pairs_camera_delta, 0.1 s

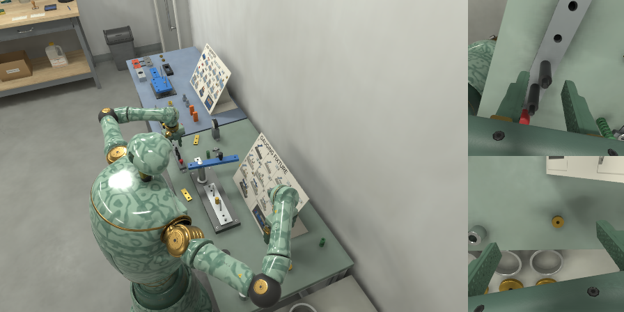R 168 281 1179, 2 71 71, 81 -42 40, 110. L -309 -53 1697, 2 71 71, 83 -40 38, 38. Base. Camera 1252, -2 -70 -71

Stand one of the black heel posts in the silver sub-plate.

R: position x=+0 y=+0 z=+0 | L: position x=+0 y=+15 z=+14 rotation rx=+0.1 ry=+0.1 rz=-0.1 | base forward=+0 left=+0 turn_left=+0.0
